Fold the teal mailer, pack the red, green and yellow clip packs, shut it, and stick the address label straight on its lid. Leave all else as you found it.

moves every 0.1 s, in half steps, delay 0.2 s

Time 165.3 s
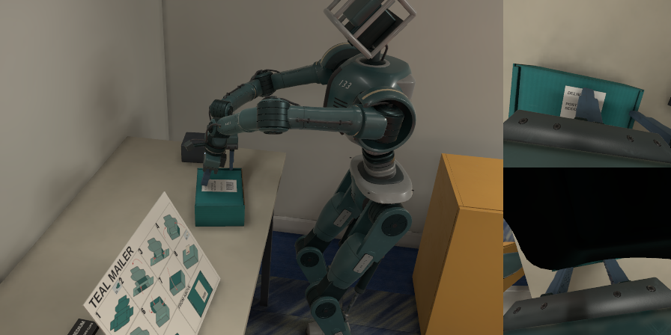C529 R481725648500600494400500494055e517671716 L467725621475597505496493600000e517636563

L502510500
L516508501498500500500
L532508502496500502500
L548508501496500502500
L556508502496498500500e504474500
L558508502496498500500
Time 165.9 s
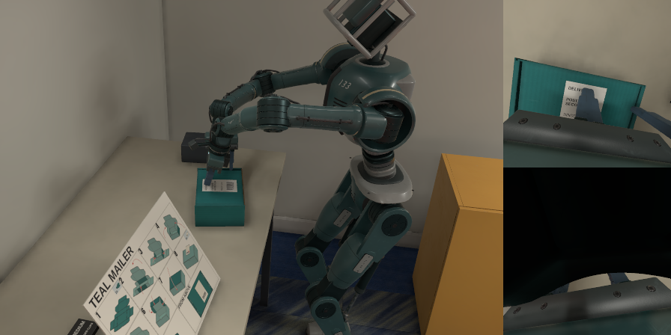C529 R481725648500600495400500494055e517671716 L471725622473596504497495600000e517635563

L558508504
L556508502498500498500
L556508502496500500500
L556508502
R500522504 L554508502498500500500
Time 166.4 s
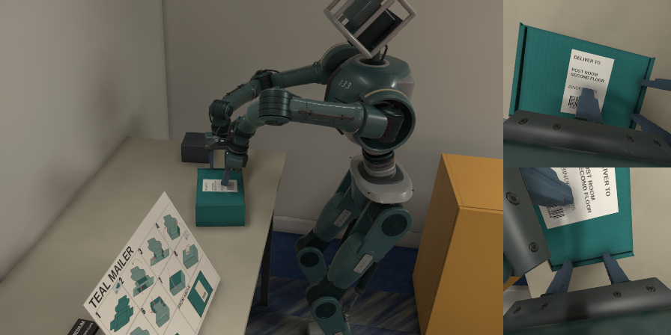C529 R481725647500600495400500494055e517671716 L485725622471596501495498600000e518629563

L536506500498498498500e502490506
R500516506500502500505 L516502497
R501488510 L507476490
R507456519502506504500 L506448474500500498514
R519434537501514516500 L510440449500500496500
